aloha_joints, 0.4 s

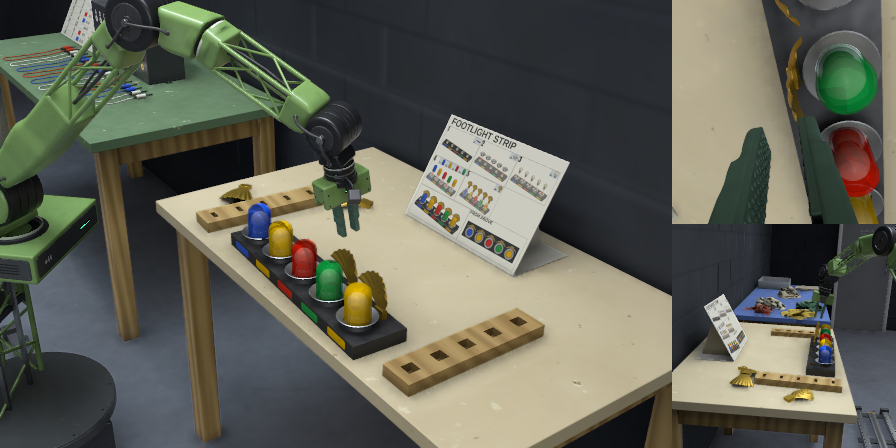R joints 15 41 77 9 57 27, 975 -204 179, 12 11 -99, -71 -68 -16, 22. Torso joints 547. Base. Camera 1223 -1721 959, -16 88 -44, 98 18 0
[0.255, 0.719, 1.348, 0.163, 0.994, 0.469, 0.21, 0.547, 0.000, 0.000, 0.000]

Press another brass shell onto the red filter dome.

[0.255, 0.717, 1.346, 0.163, 0.998, 0.469, 0.21, 0.547, 0.000, 0.000, 0.000]
